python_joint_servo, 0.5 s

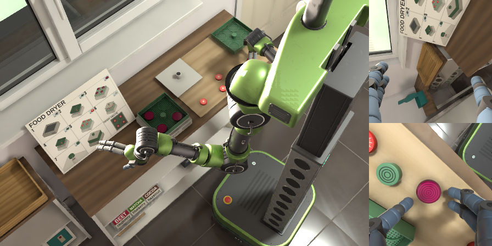R joints 23 -14 101 -25 -55 -139, 386 -389 50, -1 0 -100, -57 82 1, 54, tips 0 -36 146, 12 35 147, -12 35 147. L joints 39 -2 129 0 -109 -21, 467 488 320, 78 32 -54, -54 -9 -83, 126, tips 0 75 145, 12 -74 147, -12 -74 147. Torso joints 701. Camera -195 824 1763, 32 -37 -87, -80 -59 -5
right.servo_j([0.394, -0.238, 1.756, -0.436, -0.955, -2.425])
right.gripper.move(0.054)
right.move_thumb(0.000, -0.036, 0.146)
right.move_index(0.012, 0.035, 0.147)
right.move_middle(-0.012, 0.035, 0.147)
left.servo_j([0.675, -0.037, 2.246, 0.006, -1.894, -0.359])
left.gripper.move(0.126)
left.move_thumb(0.000, 0.075, 0.145)
left.move_index(0.012, -0.074, 0.147)
left.move_middle(-0.012, -0.074, 0.147)
torso.move(0.701)

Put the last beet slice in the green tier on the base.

right.servo_j([0.415, -0.237, 1.751, -0.427, -0.937, -2.441])
left.servo_j([0.675, -0.038, 2.247, 0.006, -1.894, -0.359])
